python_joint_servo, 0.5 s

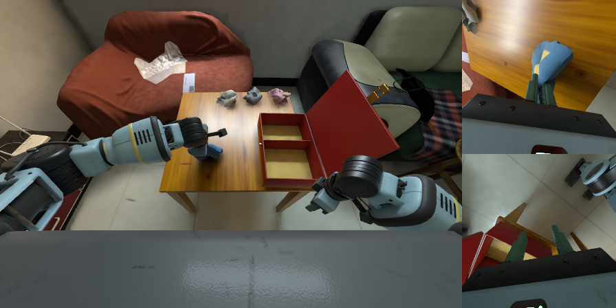R joints 46 56 -36 133 53 -99 9, 344 -279 696, 0 1 -100, -71 71 1, 50. L joints 94 28 -84 95 40 -75 162, 582 108 689, 44 -1 -90, -90 0 -44, 7. Torso joints 331. Base. Head 0 58. Camera 207 0 1217, 53 0 -85, 0 -100 0
right.servo_j([0.795, 0.973, -0.628, 2.315, 0.931, -1.723, 0.164])
right.gripper.move(0.050)
left.servo_j([1.635, 0.485, -1.474, 1.661, 0.694, -1.304, 2.822])
left.gripper.move(0.007)
torso.move(0.331)
base.move(0.000, 0.000, 0.000)
head.move(-0.001, 1.014)

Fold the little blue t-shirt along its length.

left.servo_j([1.388, 0.522, -1.361, 1.827, 0.346, -1.362, 2.876])
